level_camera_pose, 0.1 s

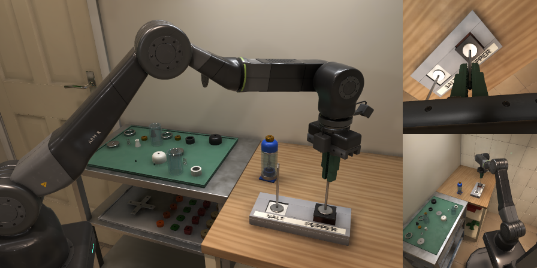R 270 449 683, 0 100 0, 47 0 -88, 5. Base. Camera 603, -3 43 90, 100 7 0
R567612421500600500547500412005 B500500500

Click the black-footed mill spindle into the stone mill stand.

R567613420500600500547500412000
